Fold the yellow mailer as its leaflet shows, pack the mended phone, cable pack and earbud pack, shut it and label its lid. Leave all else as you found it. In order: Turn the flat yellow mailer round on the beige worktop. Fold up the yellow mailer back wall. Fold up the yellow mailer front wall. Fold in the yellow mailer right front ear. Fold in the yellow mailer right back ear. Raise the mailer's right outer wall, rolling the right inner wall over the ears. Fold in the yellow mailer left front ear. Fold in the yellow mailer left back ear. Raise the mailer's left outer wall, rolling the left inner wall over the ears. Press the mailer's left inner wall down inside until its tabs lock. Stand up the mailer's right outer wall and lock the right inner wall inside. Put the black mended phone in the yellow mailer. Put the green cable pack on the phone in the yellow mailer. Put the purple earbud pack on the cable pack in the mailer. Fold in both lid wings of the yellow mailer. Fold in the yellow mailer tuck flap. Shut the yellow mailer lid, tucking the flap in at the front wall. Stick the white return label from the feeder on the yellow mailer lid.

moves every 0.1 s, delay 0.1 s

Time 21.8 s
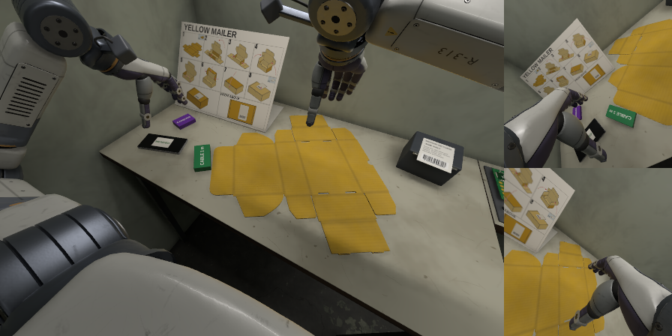C548 R535555344500600500551500586096t515488623i521606624m504606625r487607622l472604602e591522276 L447565356500600500449500414096t515512623i521394624m504394625r487393622l472396602e378568303 E530549

hold
R500497500 L500497500
R500490500e500491500 L500490500e500490500
R500482500e500482500 L500482500e500482500
R500477500e500477500 L500478500e500478500
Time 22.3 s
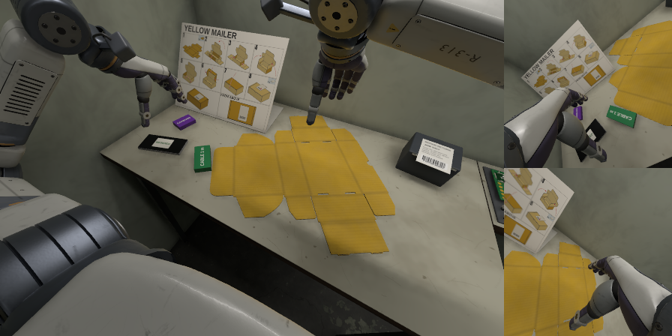C548 R535554344500600500551500586096t515488623i521606624m504606625r487607622l472604602e591522276 L447564356500600500449500414096t515512623i521394624m504394625r487393622l472396602e378567303 E530549

R500479499e500479500 L500480499e500480499
R500485500e501484500 L500485500e500484499
hold
hold
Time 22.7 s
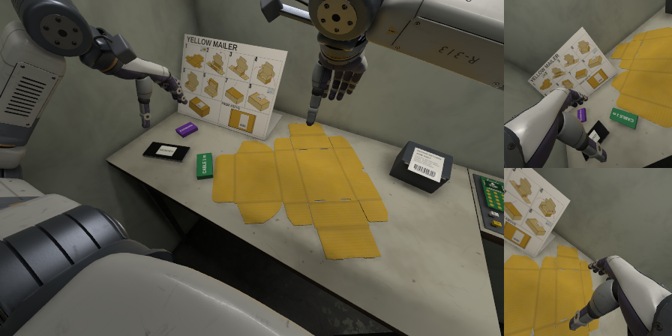C548 R535555344500600500551500586096t515488623i521606624m504606625r487607622l472604602e591522276 L447565356500600500449500414096t515512623i521394624m504394625r487393622l472396602e378568303 E530549

hold
hold
hold
hold
B500497500
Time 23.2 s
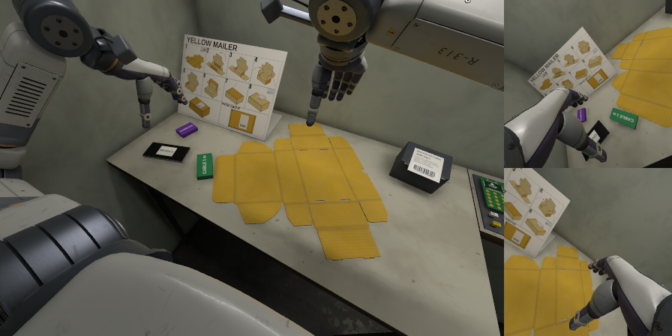C548 R535555344500600500551500586096t515488623i521606624m504606625r487607622l472604602e591522276 L447565356500600500449500414096t515512623i521394624m504394625r487393622l472396602e378568303 E530549

B500491500
B500488500
hold
hold
